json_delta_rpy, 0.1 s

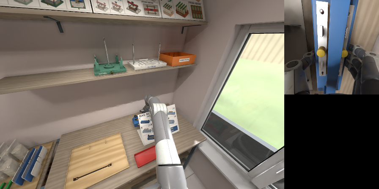R 794 -164 48, 5 2 -100, 99 12 5, 85, tips 0 -57 176, 30 51 178, 0 51 178, -30 51 178. Base. Camera 26 131 885, 81 -25 -53, -29 -96 0

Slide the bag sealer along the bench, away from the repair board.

{"arm": {"grip": 0.60, "thumb": {"thumb_x": 0.0, "thumb_y": -1.8, "thumb_z": 0.0}, "index": {"index_x": 0.0, "index_y": 1.7, "index_z": 0.0}, "middle": {"middle_x": 0.0, "middle_y": 1.7, "middle_z": 0.1}, "ring": {"ring_x": 0.0, "ring_y": 1.7, "ring_z": 0.1}}}
